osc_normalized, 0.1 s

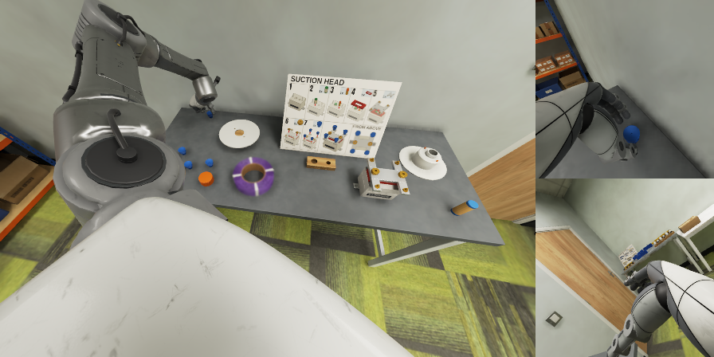R 378 -477 327, 94 30 -17, 31 -95 7, 104, tips 9 -10 133, 25 112 135, 7 113 135, -11 113 131. L 545 776 47, 38 11 -92, 28 -96 0, 44, tips 14 -21 134, 25 -81 135, 7 -80 135, -11 -43 71. Base. Head 38 57. Camera 109 44 620, 43 34 -84, 62 -79 0

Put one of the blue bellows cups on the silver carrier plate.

[0.000, 0.000, 0.000, 0.000, 0.000, 0.000, -1.00, 0.000, 0.000, 0.000, 0.000, 0.000, 0.000, 0.000, 0.000, 0.000, 0.000, 0.000, 0.000, 0.010, 0.006, -0.036, 0.000, 0.000, 0.000, 0.17, 0.000, 0.000, 0.000, 0.000, 0.000, 0.000, 0.000, 0.000, 0.000, 0.000, 0.000, 0.000, 0.000, 0.000, 0.000, 0.000, 0.000]
